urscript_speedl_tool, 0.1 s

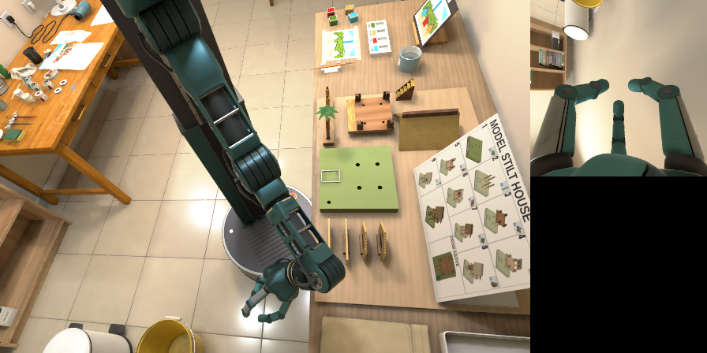R -198 818 126, -72 51 -46, 28 -40 -87, 34, tips 0 -25 152, 22 13 152, -22 13 152. Base. Camera 975, -17 83 53, 98 20 0

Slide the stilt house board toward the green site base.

speedl(in_tool([0.132, -0.026, -0.239, -0.81, -0.06, 0.57]), a=5)
rq_move(196)
set_thumb([0.000, 0.000, 0.000])
set_index([0.000, 0.000, 0.000])
set_middle([0.000, 0.000, 0.000])
set_base([0.000, 0.000, 0.00])
